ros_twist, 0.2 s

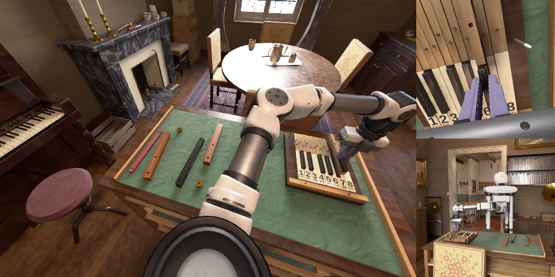R 580 -516 104, 0 0 -100, -31 -95 0, 10. Base. Head -1 47. Camera 249 -1 573, 68 -1 -74, -2 -100 0

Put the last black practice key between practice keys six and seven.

twist: {linear: {x: -0.002, y: -0.001, z: -0.005}, angular: {x: 0.00, y: -0.09, z: 0.00}}
gripper: {position: 0.000}
cmd_vel: {linear: {x: 0.000, y: 0.000}, angular: {z: 0.00}}
head: {pan: 0.00, tilt: 0.00}
